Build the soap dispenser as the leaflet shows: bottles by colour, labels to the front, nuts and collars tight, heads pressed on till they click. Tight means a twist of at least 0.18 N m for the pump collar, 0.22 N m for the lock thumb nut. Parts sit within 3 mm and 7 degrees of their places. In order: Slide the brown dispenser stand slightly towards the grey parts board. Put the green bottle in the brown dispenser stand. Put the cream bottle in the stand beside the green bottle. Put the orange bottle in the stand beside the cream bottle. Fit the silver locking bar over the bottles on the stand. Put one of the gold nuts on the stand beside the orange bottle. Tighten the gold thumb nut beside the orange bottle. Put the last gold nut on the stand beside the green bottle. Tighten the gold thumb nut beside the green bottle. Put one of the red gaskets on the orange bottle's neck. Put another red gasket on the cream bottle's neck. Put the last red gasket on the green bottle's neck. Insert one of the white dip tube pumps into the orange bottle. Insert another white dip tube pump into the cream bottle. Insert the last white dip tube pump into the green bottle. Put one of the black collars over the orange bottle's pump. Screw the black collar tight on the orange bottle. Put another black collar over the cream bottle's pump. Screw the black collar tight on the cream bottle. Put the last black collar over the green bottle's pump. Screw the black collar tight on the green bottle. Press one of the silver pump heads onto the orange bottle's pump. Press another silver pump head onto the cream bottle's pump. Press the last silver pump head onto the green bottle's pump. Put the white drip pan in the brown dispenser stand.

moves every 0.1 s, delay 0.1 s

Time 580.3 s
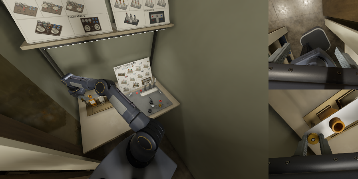C548 R386662364500600500600500492027e459593337 L399600195500600500480500598110e471547164 E455548

hold
R501499500500500501514
R501499500500500500513
hold
hold
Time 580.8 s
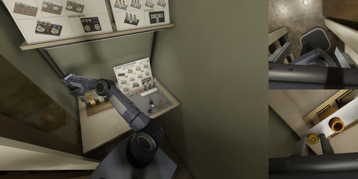C548 R386662364501600500600499492041e459593337 L399600195500600500480500598110e471547164 E455548

hold
hold
R501496500
R501490499
R504487499
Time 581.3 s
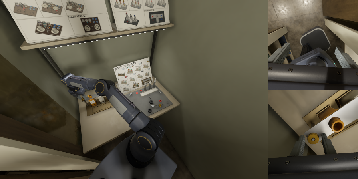C548 R386661364501600500600499492040e459593337 L399600195500600500480500598110e471547164 E455548

R510487499500498501500
R521490498500494501510
R535494496500489500500e537471520
R549500495500485500500
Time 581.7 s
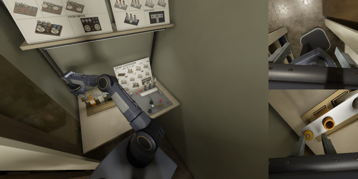C548 R394657363500600500600500500042e468584342 L399600195500600500480500598110e471547164 E455548

R558503494499483500500
R562504493499482500500
R563505492499481500500
R563507492500480500500
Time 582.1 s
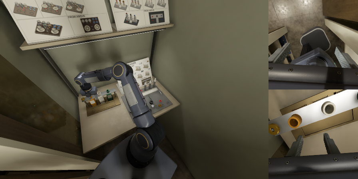C548 R414658362499600500598501522050e484574347 L399600195500600500480500598110e471547164 E455548

R563508493500480499500e549482504
R563508493499481499500e549485502
R564508494499481499500e548485498
R562507495500481500500e546485494
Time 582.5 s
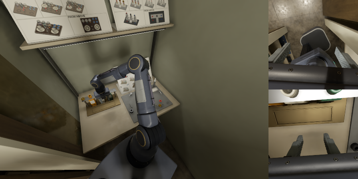C548 R443662359500600500586500551050e510563349 L399600195500600500480500598110e470547164 E455548

R562507496500481500500
R564508496500480500500
R562508497499481500500
R562508499500481499500
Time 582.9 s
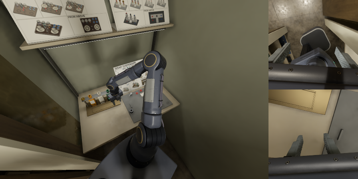C548 R465665358499600500571500570050e524559346 L399600195500600500480500598110e470547164 E455548

R562508500500481499500
R563508501500480500500
R562508502500481500500e534493479
R562508503500480500500
